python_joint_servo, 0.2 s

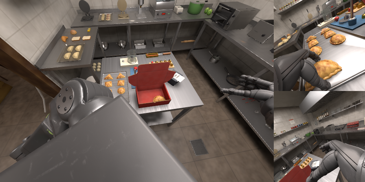R joints 71 48 -61 141 38 -64 128, 446 -7 486, 19 87 -45, 98 -20 3, 81, tips 13 -10 103, 18 89 104, 3 90 105, -11 90 102, -24 88 86. L joints -57 11 33 108 15 -25 53, 139 493 17, 23 -8 -97, -47 -88 -4, 69, tips 12 2 104, 19 -80 105, 6 -81 106, -8 -33 55, -18 -33 50. Torso joints 934. Base. Head 50 56. Camera 96 54 713, 36 43 -83, 77 -64 0
right.servo_j([1.247, 0.836, -1.068, 2.454, 0.658, -1.125, 2.233])
right.gripper.move(0.081)
right.move_thumb(0.013, -0.010, 0.103)
right.move_index(0.018, 0.089, 0.104)
right.move_middle(0.003, 0.090, 0.105)
right.move_ring(-0.011, 0.090, 0.102)
right.move_little(-0.024, 0.088, 0.086)
left.servo_j([-0.992, 0.196, 0.584, 1.883, 0.266, -0.433, 0.929])
left.gripper.move(0.069)
left.move_thumb(0.012, 0.002, 0.104)
left.move_index(0.019, -0.080, 0.105)
left.move_middle(0.006, -0.081, 0.106)
left.move_ring(-0.008, -0.033, 0.055)
left.move_little(-0.018, -0.033, 0.050)
torso.move(0.934)
base.move(0.000, 0.000, 0.000)
head.move(0.875, 0.978)

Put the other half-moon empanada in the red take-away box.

right.servo_j([1.248, 0.835, -1.068, 2.453, 0.659, -1.125, 2.233])
left.servo_j([-0.988, 0.192, 0.584, 1.879, 0.262, -0.430, 0.928])
left.gripper.move(0.061)
left.move_thumb(0.012, -0.003, 0.104)
left.move_index(0.019, -0.075, 0.105)
left.move_middle(0.005, -0.076, 0.106)
left.move_ring(-0.008, -0.034, 0.055)
left.move_little(-0.017, -0.033, 0.050)
base.move(0.000, 0.000, -0.001)
